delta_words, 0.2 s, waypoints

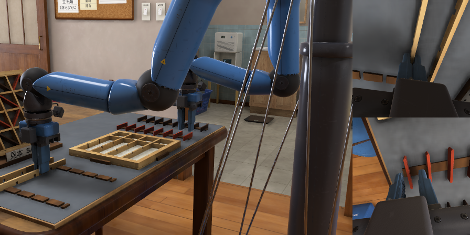R 40 346 1335, 0 100 0, -88 0 48, 26. L -346 370 981, 0 100 0, -88 0 47, 5. Base. Camera 1120, 0 23 97, 100 -1 0

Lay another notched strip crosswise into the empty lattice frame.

R right 0 L right 18 up 33 away 16 cw 10 close 5 B500500500
